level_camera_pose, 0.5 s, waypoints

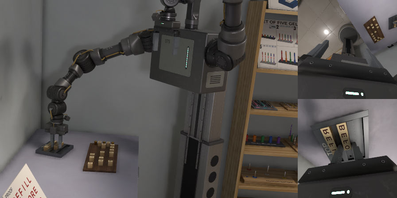R -429 778 1950, 0 100 0, 97 0 -24, 31. L 81 184 1609, 0 100 0, -63 0 77, 110. Camera 1562, 2 24 97, 100 -8 0
R393694738500600500597500476031 L520546652500600500437500577110

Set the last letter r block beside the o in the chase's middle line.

R395688738 L520546652500600500436500577110
